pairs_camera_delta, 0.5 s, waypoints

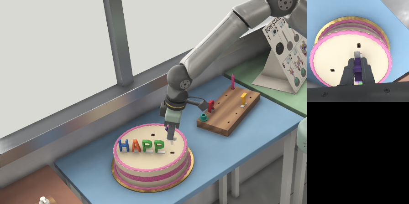R 57 105 1521, -10 80 60, -17 58 -80, 12. Camera 1882, -10 -82 -56

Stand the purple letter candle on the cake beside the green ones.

position x=-2 y=+7 z=+2 rotation rx=-0.1 ry=-0.1 rz=+0.3 grip=-2
